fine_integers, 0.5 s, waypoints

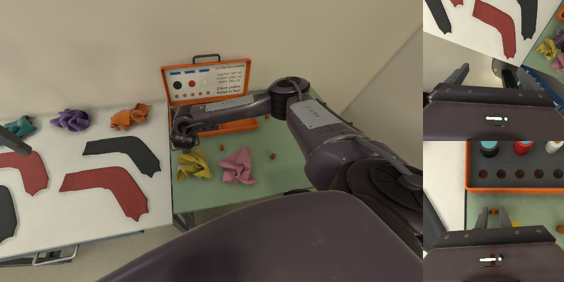R 546 -105 28, 49 -9 -87, -17 -99 0, 24. L 428 281 376, 0 -1 -100, 2 -100 0, 110. Base. Head -26 54. Camera 121 -31 639, 52 -25 -81, -43 -90 0
54565,-10518,2775,29805,-2583,7970,2433,42788,28128,37638,31364,305,-63,11000,0,0,0,-4495,9489

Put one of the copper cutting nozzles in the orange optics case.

54547,-10458,2805,29854,-2618,8001,1642,42790,28144,37634,31365,306,-63,11000,6,0,-2,-4489,9487
